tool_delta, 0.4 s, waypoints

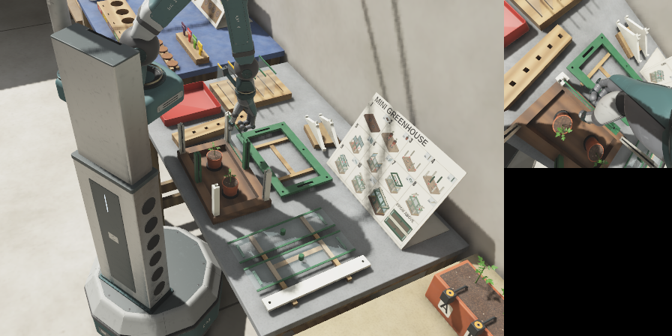R -13 1086 1359, -53 80 -28, 71 60 37, 10, tips 15 41 123, 23 66 94, 5 68 99. Base. Camera 1233, 3 68 73, 100 -5 0

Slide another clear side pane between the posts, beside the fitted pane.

R537503449500496495499t501500500i500500500m500500500
